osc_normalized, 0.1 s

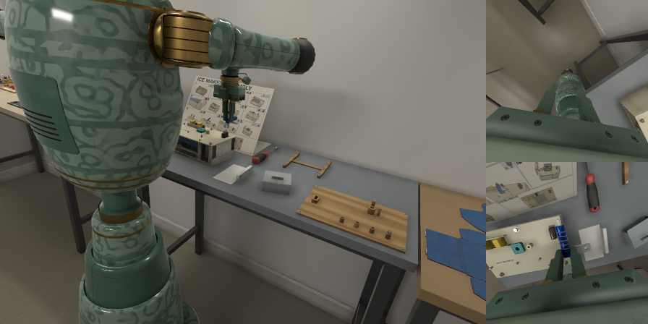R 408 -118 1038, 0 -2 -100, -5 -100 2, 15. L 254 387 1023, 0 0 -100, 61 -79 0, 38. Base. Camera -461 -666 1332, 80 43 -42, 50 -86 7

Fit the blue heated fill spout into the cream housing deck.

[0.009, 0.136, -0.010, 0.006, 0.000, -0.010, 1.00, 0.000, 0.000, 0.000, 0.000, 0.000, 0.000, 0.31, 0.000, 0.000, 0.000]
